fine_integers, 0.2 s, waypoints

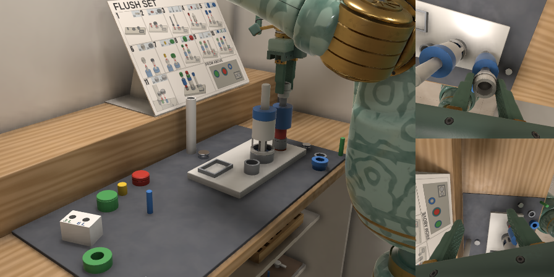R 561 -148 299, -1 0 -100, -88 -47 1, 68. L 405 -22 193, 0 1 -100, 19 -98 -1, 34. Base. Camera -264 810 483, 70 -61 -38, -66 -75 1
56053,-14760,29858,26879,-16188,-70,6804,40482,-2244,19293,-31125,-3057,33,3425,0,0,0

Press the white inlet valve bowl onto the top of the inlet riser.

56014,-14758,29853,26880,-16189,-68,6804,40414,-2262,19442,-31122,-3056,43,4516,10,2,-2
